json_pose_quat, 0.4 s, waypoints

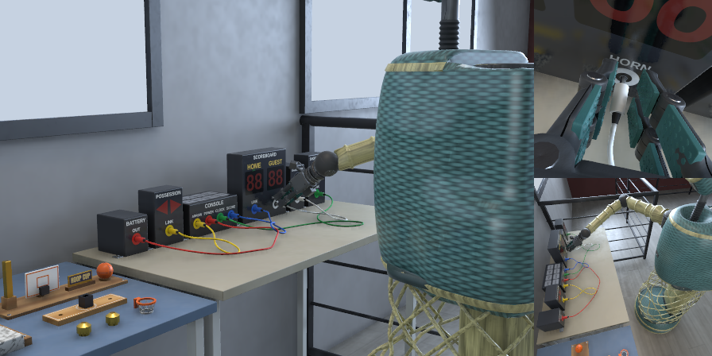R 932 -315 67, 78 15 -61, 19 -98 0, 23. Base. Camera -849 1317 515, 74 -65 -15, -66 -75 0
{"arm": {"position": [0.932, -0.315, 0.067], "rotation": [0.043, -0.893, -0.086, -0.440], "gripper": 0.023}, "base": [0.000, 0.000, 0.000]}

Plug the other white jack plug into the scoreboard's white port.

{"arm": {"position": [0.910, -0.318, 0.063]}}
